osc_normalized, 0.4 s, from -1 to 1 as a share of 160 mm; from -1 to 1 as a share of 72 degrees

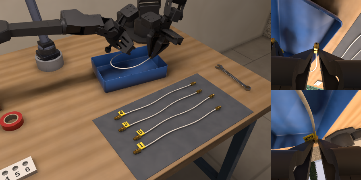R 219 221 890, -9 72 -69, -98 6 18, 9. L 317 231 899, -11 -38 -92, 99 4 -14, 10. Camera 831 -321 1363, -56 52 -64, 67 74 1

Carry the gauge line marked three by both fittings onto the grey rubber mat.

[0.384, -0.176, 0.155, 0.009, -0.044, -0.032, 0.85, 0.396, -0.214, 0.129, -0.022, -0.024, 0.049, 0.82]
